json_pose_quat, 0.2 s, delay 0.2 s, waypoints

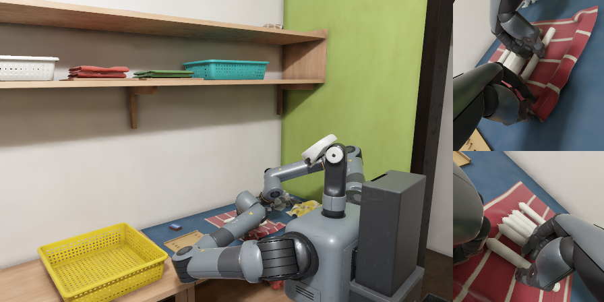R 552 -210 32, 1 0 -100, 100 -8 1, 25, tips 17 26 124, 25 67 125, 6 68 125, -14 68 121. L 498 -101 25, 0 1 -100, -81 59 1, 0, tips 19 -58 117, 25 -65 123, 6 -42 122, -13 -53 121. Base. Camera -389 834 663, 72 -67 -20, -69 -73 -2
{"right": {"position": [0.552, -0.210, 0.032], "rotation": [0.004, 0.733, 0.680, 0.001], "gripper": 0.025, "thumb": [0.017, 0.026, 0.124], "index": [0.025, 0.067, 0.125], "middle": [0.006, 0.068, 0.125], "ring": [-0.014, 0.068, 0.121]}, "left": {"position": [0.498, -0.101, 0.025], "rotation": [0.002, -0.452, 0.892, 0.004], "gripper": 0.000, "thumb": [0.019, -0.058, 0.117], "index": [0.025, -0.065, 0.123], "middle": [0.006, -0.042, 0.122], "ring": [-0.013, -0.053, 0.121]}, "base": [0.000, 0.000, 0.000]}

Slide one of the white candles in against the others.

{"right": {"position": [0.553, -0.211, 0.025], "index": [0.025, 0.068, 0.125], "ring": [-0.015, 0.068, 0.121]}, "left": {"rotation": [0.001, -0.454, 0.891, 0.005], "thumb": [0.021, -0.070, 0.110], "index": [0.024, -0.054, 0.120], "middle": [0.006, -0.038, 0.119]}}
